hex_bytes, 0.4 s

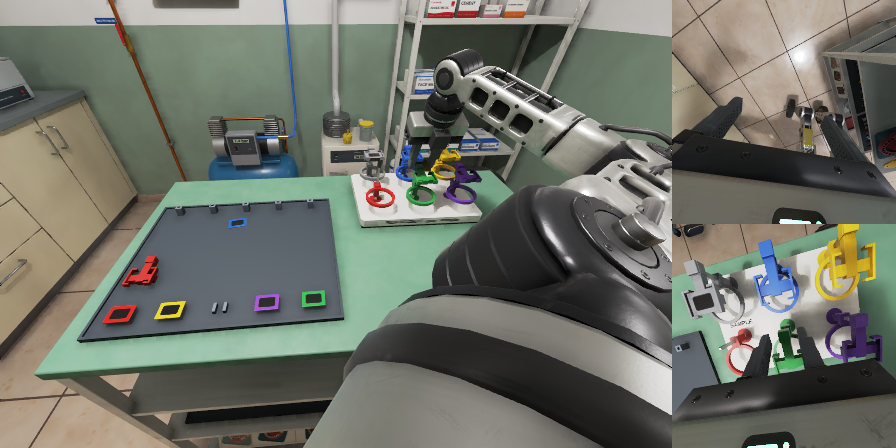R 202 293 580, -3 95 31, 100 0 7, 36. L -517 216 -160, 0 100 0, 57 0 82, 110. Base. Head -55 40. Camera 1285, 0 64 77, 100 0 0

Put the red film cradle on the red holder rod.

75358E739800800800ABA800800800800800800000800800800800800
